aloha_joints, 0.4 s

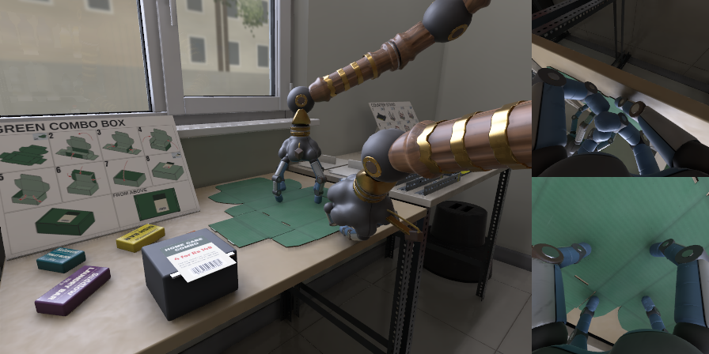R joints 14 49 -92 53 56 -65 48, 690 -42 781, 0 0 -100, 100 -1 0, 139, tips 0 -80 179, 79 1 179, 0 79 178, -79 0 179. L joints -15 -27 -2 101 21 -35 -32, 436 57 773, 54 -40 -74, -60 44 -67, 13, tips 0 -2 178, 35 0 132, 0 -35 132, 26 0 114. Torso joints 577. Base. Camera 57 583 1067, 76 -59 -26, -62 -79 -1
[-0.270, -0.476, -0.034, 1.761, 0.368, -0.613, -0.567, 0.07, 0.000, -0.002, 0.178, 0.035, 0.000, 0.132, 0.000, -0.035, 0.132, 0.026, 0.000, 0.114, 0.251, 0.853, -1.612, 0.916, 0.982, -1.130, 0.830, 0.71, 0.000, -0.080, 0.179, 0.079, 0.001, 0.179, 0.000, 0.079, 0.178, -0.079, 0.000, 0.179, 0.577, 0.000, 0.000, 0.000]

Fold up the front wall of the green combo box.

[-0.269, -0.464, -0.031, 1.766, 0.365, -0.633, -0.563, 0.08, 0.000, 0.000, 0.178, 0.035, 0.000, 0.133, 0.000, -0.035, 0.133, 0.026, 0.000, 0.114, 0.227, 0.843, -1.607, 0.870, 0.990, -1.103, 0.805, 0.72, 0.000, -0.080, 0.179, 0.089, 0.003, 0.179, 0.000, 0.079, 0.178, -0.084, 0.006, 0.180, 0.576, 0.000, 0.000, 0.000]
